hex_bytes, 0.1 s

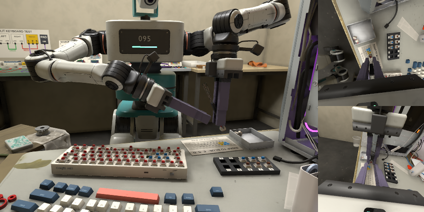R 124 185 548, 90 44 4, 9 -9 -99, 26. L 170 195 551, -3 99 -11, 9 -11 -99, 16. Base. Camera 270, 0 27 96, 100 -1 0

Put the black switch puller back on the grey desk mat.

88B7898DF8138817DBCCC90C7957F57F88197C1FF1800800800
